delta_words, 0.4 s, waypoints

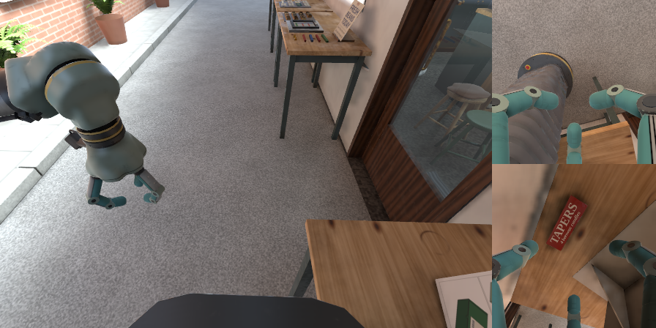R 763 468 11, 0 100 0, -99 0 10, 95, tips 0 -56 146, 48 28 147, -48 28 146. L -217 374 288, 0 100 0, -14 0 99, 40, tips 0 28 133, 24 -14 133, -25 -14 132. Base. Head 2 45. Camera 673, 0 70 71, 100 0 0

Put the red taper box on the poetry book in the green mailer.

R right 7 down 93 near 3 tipaway 0 open 1t500501500i501500500m500500500 L right 0 open 1t500500500i500500500m500500500 B500500500 E500500
